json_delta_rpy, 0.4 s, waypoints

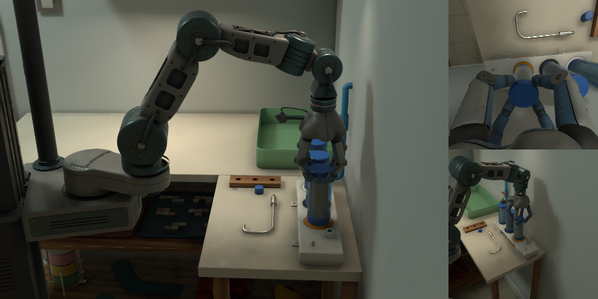R 604 -157 177, 0 0 -100, 91 40 0, 51, tips 0 -34 158, 35 0 157, 0 36 158, -35 0 157. Base. Camera 150 -1413 812, 16 90 -40, 98 -18 -3

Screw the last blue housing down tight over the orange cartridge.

{"arm": {"position": {"x": 1.0, "y": -0.3, "z": 0.9}, "rotation": {"roll": 0.0, "pitch": 0.1, "yaw": -52.5}, "grip": 0.23, "thumb": {"thumb_x": 0.0, "thumb_y": 13.3, "thumb_z": -4.9}, "index": {"index_x": -18.1, "index_y": 0.0, "index_z": -6.8}, "middle": {"middle_x": 0.0, "middle_y": -19.5, "middle_z": -7.3}, "ring": {"ring_x": 17.5, "ring_y": 0.0, "ring_z": -6.4}}}
